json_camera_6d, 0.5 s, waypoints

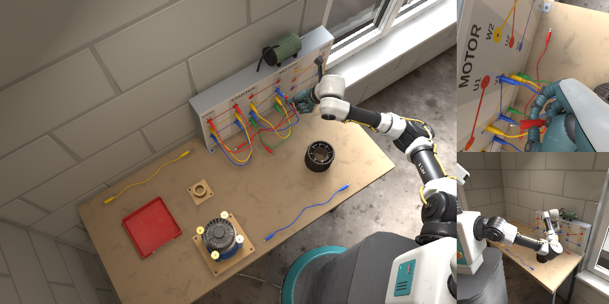R 209 -178 1348, -84 19 51, 52 -3 85, 0, tips 14 35 106, 21 54 107, 7 45 63, -10 43 56, -22 42 51. Base. Camera 1418, -5 -39 -92
{"arm": {"position": [0.209, -0.178, 1.348], "rotation": [-0.177, -0.981, 0.075, 0.519, -0.029, 0.854], "gripper": 0.000, "thumb": [0.014, 0.035, 0.106], "index": [0.021, 0.054, 0.107], "middle": [0.007, 0.045, 0.063], "ring": [-0.010, 0.043, 0.056], "little": [-0.022, 0.042, 0.051]}, "base": [0.000, 0.000, 0.000]}

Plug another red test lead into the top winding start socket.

{"arm": {"position": [0.204, -0.220, 1.389], "rotation": [-0.125, -0.973, 0.194, 0.569, 0.090, 0.817], "gripper": 0.000, "thumb": [0.017, 0.047, 0.100], "index": [0.021, 0.044, 0.101], "middle": [0.007, 0.044, 0.063], "ring": [-0.010, 0.044, 0.056], "little": [-0.021, 0.042, 0.051]}, "base": [0.000, 0.000, 0.000]}
